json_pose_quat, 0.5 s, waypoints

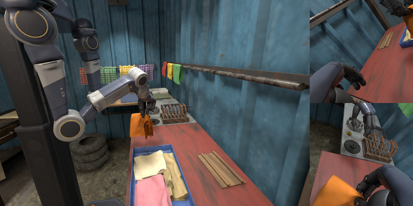R 361 30 1009, -11 -1 -99, 44 90 -6, 0, tips 17 44 122, 23 57 125, 6 54 124, -10 43 56, -22 42 51. L 403 316 972, 27 -26 -93, -66 65 -38, 45, tips 15 -17 124, 24 -77 125, 7 -77 125, -10 -40 66, -21 -39 60. Base. Camera 359 -689 1290, 8 95 -29, 99 -10 -5
{"right": {"position": [0.361, 0.030, 1.009], "rotation": [0.054, -0.226, -0.973, 0.016], "gripper": 0.000, "thumb": [0.017, 0.044, 0.122], "index": [0.023, 0.057, 0.125], "middle": [0.006, 0.054, 0.124], "ring": [-0.010, 0.043, 0.056], "little": [-0.022, 0.042, 0.051]}, "left": {"position": [0.403, 0.316, 0.972], "rotation": [0.074, -0.380, 0.905, -0.176], "gripper": 0.045, "thumb": [0.015, -0.017, 0.124], "index": [0.024, -0.077, 0.125], "middle": [0.007, -0.077, 0.125], "ring": [-0.010, -0.040, 0.066], "little": [-0.021, -0.039, 0.060]}, "base": [0.000, 0.000, 0.000]}

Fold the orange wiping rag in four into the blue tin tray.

{"right": {"position": [0.307, -0.034, 1.011], "rotation": [0.087, -0.345, -0.934, 0.039], "thumb": [0.018, 0.058, 0.116], "index": [0.022, 0.049, 0.122], "middle": [0.005, 0.046, 0.120], "ring": [-0.011, 0.043, 0.056], "little": [-0.021, 0.042, 0.051]}, "left": {"index": [0.024, -0.076, 0.125], "middle": [0.006, -0.077, 0.125], "ring": [-0.010, -0.041, 0.066], "little": [-0.021, -0.040, 0.059]}}
